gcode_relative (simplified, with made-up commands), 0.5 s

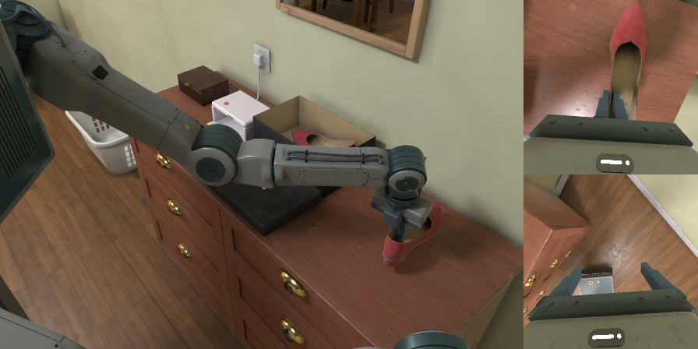R 726 -240 188, 0 0 -100, 0 -100 0, 110. L 803 249 83, 11 18 -98, 84 -55 0, 7. Camera 603 -441 799, -11 77 -63, 99 11 -4

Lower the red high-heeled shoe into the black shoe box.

T1 G91 G1 X-0.5 Y-0.3 Z0.3
T2 G91 G1 X-36.1 Y44.0 Z74.6 A-0.7 B0.0 C-12.3 S0.0
